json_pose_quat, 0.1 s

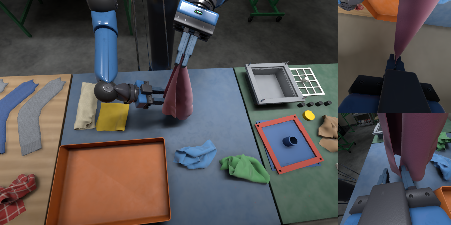R 441 24 160, -18 88 -44, 98 20 1, 36. L 478 56 411, 83 -29 -47, 26 96 -14, 6. Base. Camera 738 10 704, -39 5 -92, 0 100 6
{"right": {"position": [0.441, 0.024, 0.160], "rotation": [0.410, -0.533, -0.659, -0.337], "gripper": 0.036}, "left": {"position": [0.478, 0.056, 0.411], "rotation": [0.500, 0.078, 0.853, -0.125], "gripper": 0.006}, "base": [0.000, 0.000, 0.000]}

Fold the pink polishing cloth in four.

{"left": {"position": [0.477, 0.056, 0.411], "gripper": 0.005}}
